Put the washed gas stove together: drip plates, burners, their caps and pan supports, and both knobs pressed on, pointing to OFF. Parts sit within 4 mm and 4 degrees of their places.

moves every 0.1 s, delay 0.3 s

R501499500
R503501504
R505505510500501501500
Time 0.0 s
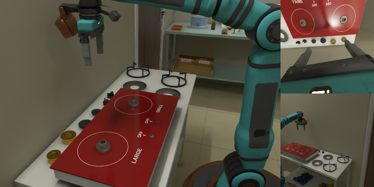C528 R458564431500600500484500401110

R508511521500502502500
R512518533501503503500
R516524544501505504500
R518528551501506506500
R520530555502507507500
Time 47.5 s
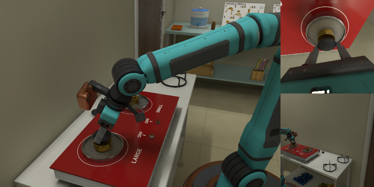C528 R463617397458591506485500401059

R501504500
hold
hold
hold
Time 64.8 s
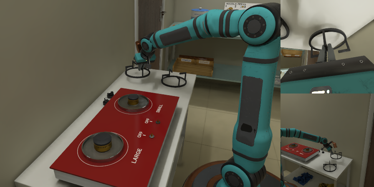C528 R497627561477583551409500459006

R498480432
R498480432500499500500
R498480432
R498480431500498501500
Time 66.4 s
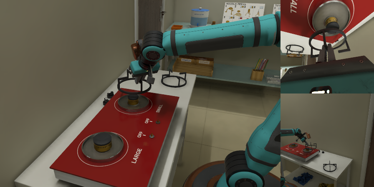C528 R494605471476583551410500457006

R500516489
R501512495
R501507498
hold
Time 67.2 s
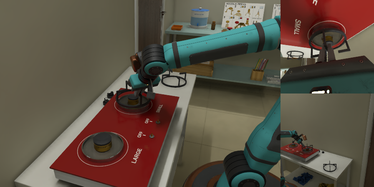C528 R493613458475583550410500456006

hold
R500499500
hold
R501499501
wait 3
R500502499
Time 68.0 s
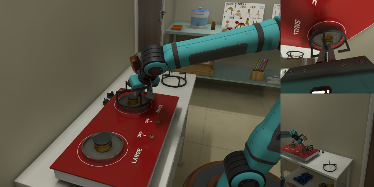C528 R493613458475583550410500456006

R500507499
R500510500
R501510500
R501508500
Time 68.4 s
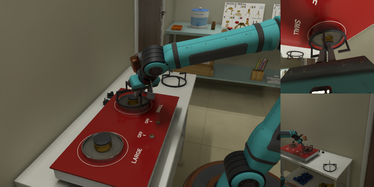C528 R493614458475583550410500456006

R501507499
R501506500
R501504500
hold
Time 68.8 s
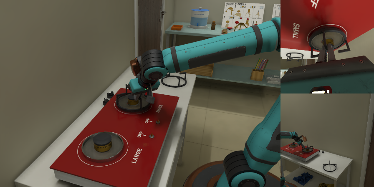C528 R493618458475583550410500456006

hold
hold
R501499500500500500514
hold
hold
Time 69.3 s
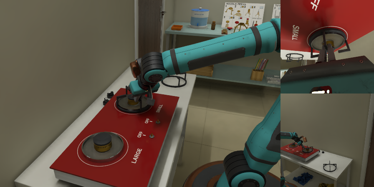C528 R493619458475583550410500456006

hold
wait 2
R501491499
R501483500
R502474501
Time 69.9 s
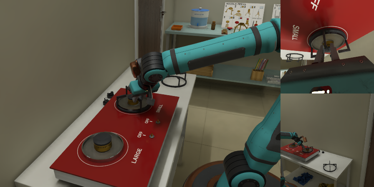C528 R493619458475583550410500456020

R503472504500501500500
R509476514
R516484526500502500500
R525494540500502500500
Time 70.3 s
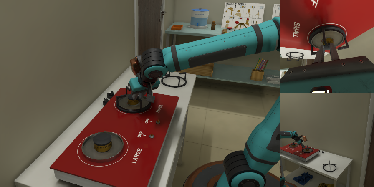C528 R493615458475583550410500456020

R532500550500503500500
R536506556500503500500
R537508558500503500503
R538510559500504500500
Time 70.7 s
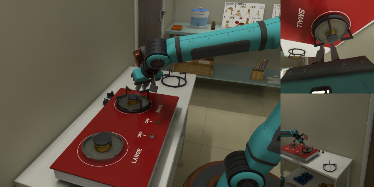C528 R497609466476583550410500457020

R538510560500504500500
R538510560500505499500
R538510560500504499500
R538510560501504499500
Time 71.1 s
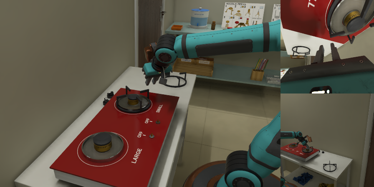C528 R509612485478584550408499460023

R538510560501504500503
R538510560500505500500
R538510560500505499500
R538511560500505499500
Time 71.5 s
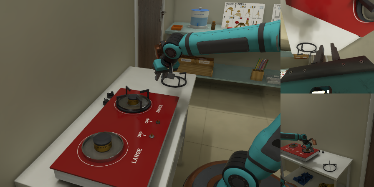C528 R521615505480584550407500464023

R538511560500504499500
R538511559500504500500
R536510558
R533510551501503500500
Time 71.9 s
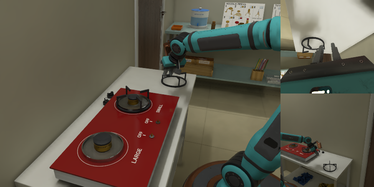C528 R534619526483585551405499469026

R528511543
R520511531500502499500
R514511521
R507509511
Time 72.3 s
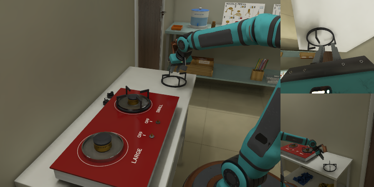C528 R545623545485585551404499473026

R504506504501501500500
hold
R501500499
hold
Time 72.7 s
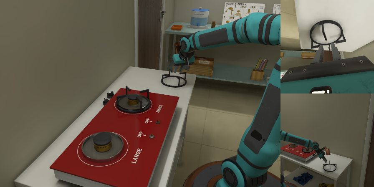C528 R551627554486585551403500474026

hold
R500505499
R500511498
R500517499
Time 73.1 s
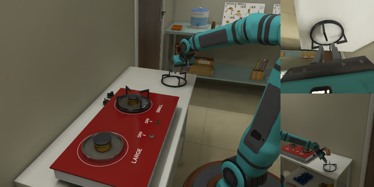C528 R551628554486585551403500475026

R501519499
R501518499
R501515499
R501511499
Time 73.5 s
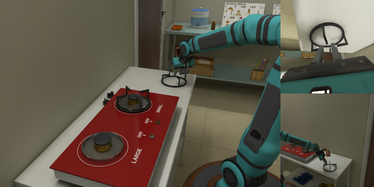C528 R551632554486585551403500475026

R501507499
R500503499
hold
hold
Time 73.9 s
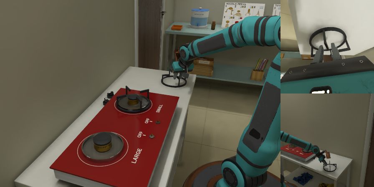C528 R551637554486585551403500475026

R501499499500500500474
hold
hold
hold
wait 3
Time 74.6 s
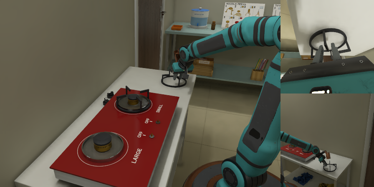C528 R551638554487585551403500475026

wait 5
R501498498
hold
hold
R500490498500499500500
R499481498500498500500
R498469496501496500500
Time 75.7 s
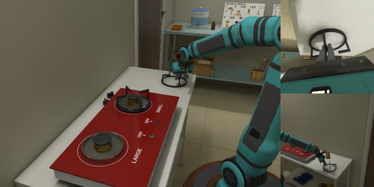C528 R551638554487585551403500475006

R497462492501494500500
R495460489501493501500
R493462485501492501500
R491465481501492500500
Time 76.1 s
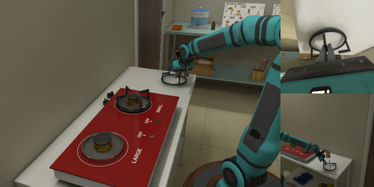C528 R551634553486585550404500473006

R488467476501491500500
R486469471501490500500
R484471468500489501500
R481472462500488501500
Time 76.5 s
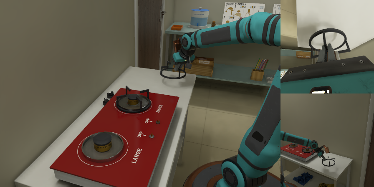C528 R548621549481585549407500464006

R478474457500487501500
R476476452501485500500
R474479449501484500500
R473482447500483501500
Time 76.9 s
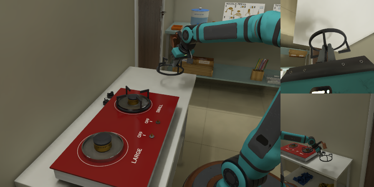C528 R543612539475585547412500453006

R472485445500482501500
R471487442500481501500
R469488438500479501500
R468490435500478501500
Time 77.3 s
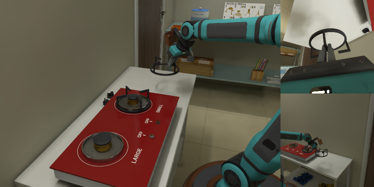C528 R534605522468585542422501438006

R467492434500477501500
R467495434500477501500
R467496433500477501500
R467497433499477501500
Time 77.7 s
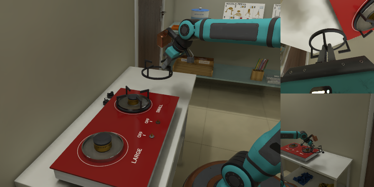C528 R524601502459585533438501421006

R467497432499477501500
R467498433499477501500
R468498433500477501500
R468498433499477501500
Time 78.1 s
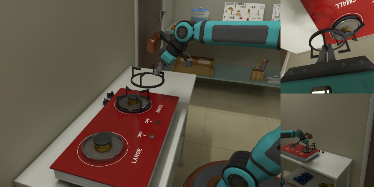C528 R512600480452585521461501408006

R468498432499478501500
R468498432499478501500
R468499433499479501500
R468500433499480501500
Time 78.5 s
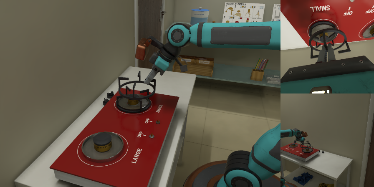C528 R501600457448585508487501401006

R468501433499481500500
R469503434499482501500
R471505437499483501500
R474509443499485501500
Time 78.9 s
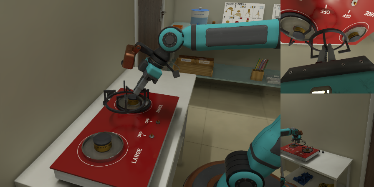C528 R490600435448585494512501401006

R477513450499487500500
R481518459500490501500
R485522467499492501500
R491523478499494501500
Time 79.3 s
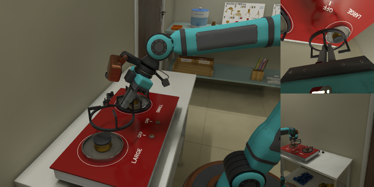C528 R480602413450585484532500405006

R495521487499495500500
R498515495
R500508498
hold
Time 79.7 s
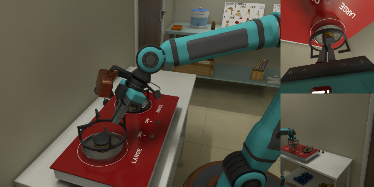C528 R475609401452585478542500409006

R501501500
hold
hold
hold
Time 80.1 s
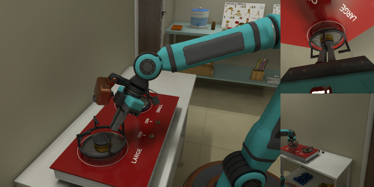C528 R474613400453585477544500410006

hold
hold
hold
R501498501
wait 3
R501503500
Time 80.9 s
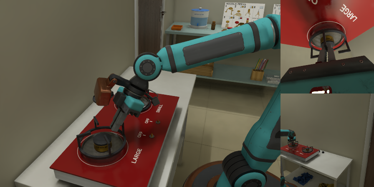C528 R474614400453585477544500410006

R501507500
R501510500
R501510500
R501508500
R501507500
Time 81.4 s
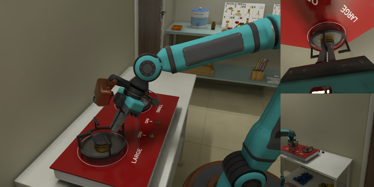C528 R474615400453585477544500410006

R501505500
R501503500
R501501500
R501500501500500501500
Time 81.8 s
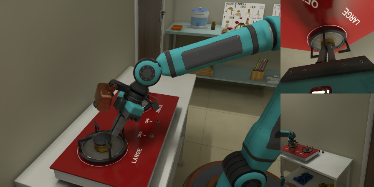C528 R474619400453585477544500410006

hold
R501499500
R501499500
hold
R501498500
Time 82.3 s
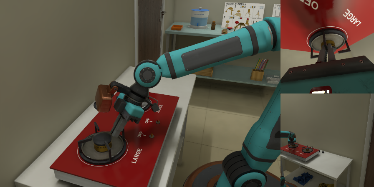C528 R474620400452585477544500410006

hold
hold
hold
R501499500500500500514
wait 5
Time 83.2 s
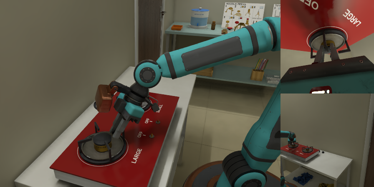C528 R474620400452585477544500410020

R501491500
R501483500
R501473502500499500500
R500470506500498499500
R498474519501495498500
R496481533502493497500
R494489549503491495500
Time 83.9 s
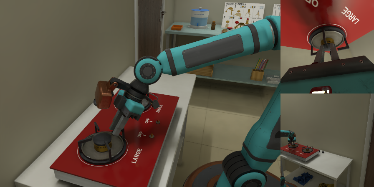C528 R474615400452585477544500410020

R493494561504489494500
R492497568504487493500
R492499571505485493510
R492500572506484493500
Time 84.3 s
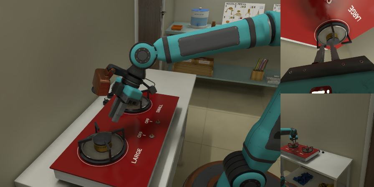C528 R473608410457587475550500414020

R493500572507483493519
R493500572508483493500
R493501572508483493508
R492501573509482493500
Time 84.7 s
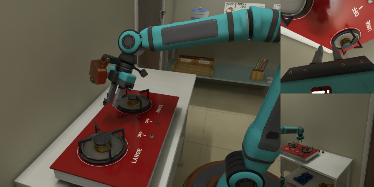C528 R469608433468591473564500423030

R492502573509482493509
R492504573510482493500
R492506572510482494508
R491509571510483495500
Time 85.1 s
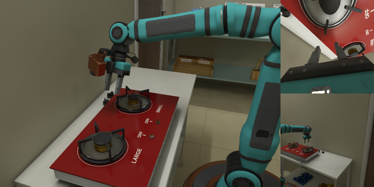C528 R467608457481595476578500438047

R491511569509483496500
R492515563509485496500
R493517556508487497500
R494520548507489498500
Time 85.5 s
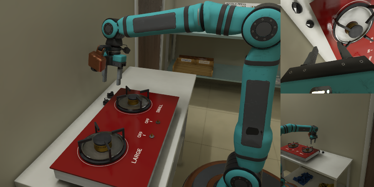C528 R464610482492598483590500455064

R495522541507490498500
R496526535506491499500
R496529529505492499500
R497531523505493499500
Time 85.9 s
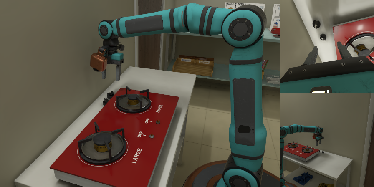C528 R461616502497600491596500471064

R498533517504494499500
R499530510504495500500
R500524505
R501515502502498500500
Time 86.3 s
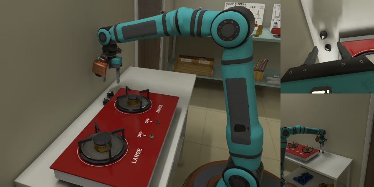C528 R459626513499600496598500480064

R501509500
hold
hold
hold
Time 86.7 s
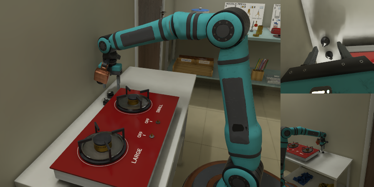C528 R459635516500600500599500485064

hold
hold
hold
R500498498
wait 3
R501505499
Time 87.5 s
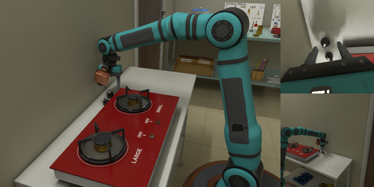C528 R459636516500600500599500485064

R501512499
R501519499
R501522499
R501520499
R501516499
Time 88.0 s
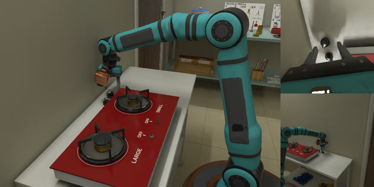C528 R459638516500600500599500485064

R501511499
R501507499
hold
hold
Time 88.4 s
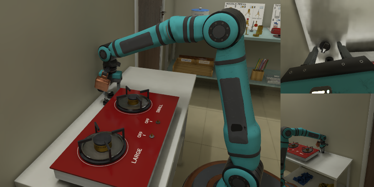C528 R459645516500600500599500485064

hold
R501499499500500500463
hold
hold
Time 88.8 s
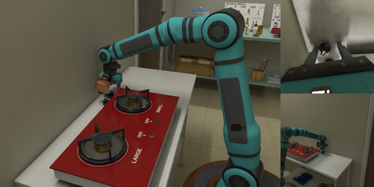C528 R459647516500600500599500485064

hold
hold
hold
hold
